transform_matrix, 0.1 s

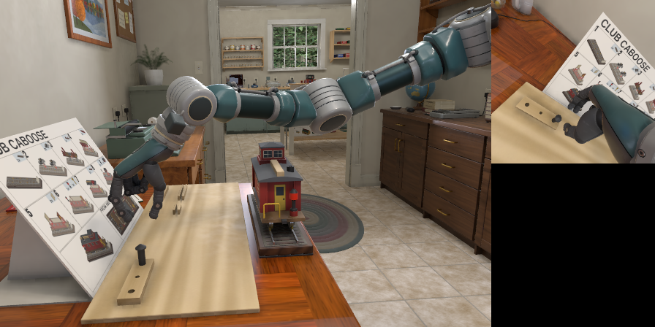R 767 -199 121, -1 0 -100, 97 -24 -1, 28, tips 15 26 124, 24 69 125, 7 69 125, -10 40 66, -21 39 59. Base. Camera 768 464 358, -28 -93 -23, -95 30 -3
matrix: 0.235 0.972 -0.015 0.767 0.972 -0.235 -0.002 -0.199 -0.005 -0.014 -1.000 0.121; gripper: 0.028; thumb: 0.015 0.026 0.124; index: 0.024 0.069 0.125; middle: 0.007 0.069 0.125; ring: -0.010 0.040 0.066; little: -0.021 0.039 0.059
base: 0.000 0.000 0.000

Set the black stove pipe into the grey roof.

matrix: 0.236 0.972 -0.003 0.777 0.972 -0.236 -0.003 -0.199 -0.003 -0.002 -1.000 0.096; gripper: 0.030; thumb: 0.015 0.024 0.124; index: 0.023 0.069 0.125; little: -0.021 0.039 0.060
